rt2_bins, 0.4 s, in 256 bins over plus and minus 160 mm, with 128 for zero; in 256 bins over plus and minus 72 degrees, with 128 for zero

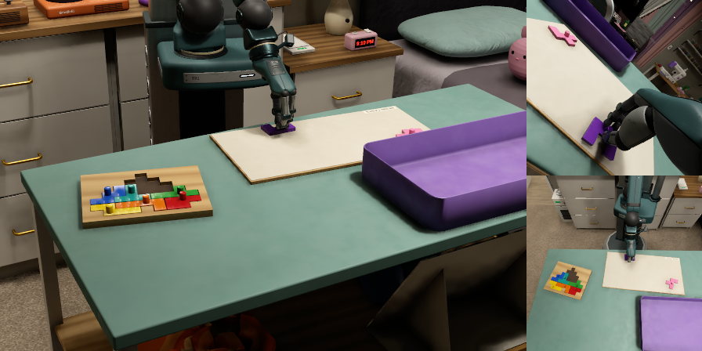R 489 119 34, 0 0 -100, 97 24 0, 7, tips 15 33 124, 24 54 126, 6 56 125. Camera 2045 -248 712, -87 18 -45, 20 98 1

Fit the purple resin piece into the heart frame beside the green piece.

0 128 128 131 128 128 128 255 128 132 127 127 130 127 128 124 127
